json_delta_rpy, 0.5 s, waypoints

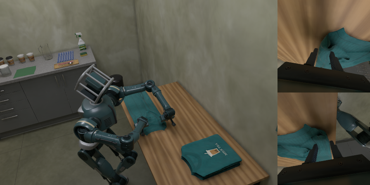R 291 140 856, -34 44 -83, -79 -62 -1, 40. L 464 281 856, -35 44 -83, -80 -60 2, 40. Base. Camera 825 -1049 2095, -33 76 -56, 94 33 -10

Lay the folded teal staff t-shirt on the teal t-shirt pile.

{"right": {"position": {"x": -4.2, "y": 2.0, "z": -35.3}, "rotation": {"roll": 0.5, "pitch": 1.2, "yaw": -1.3}}, "left": {"position": {"x": -2.4, "y": 5.3, "z": -33.8}, "rotation": {"roll": 1.1, "pitch": -0.1, "yaw": 0.8}}}
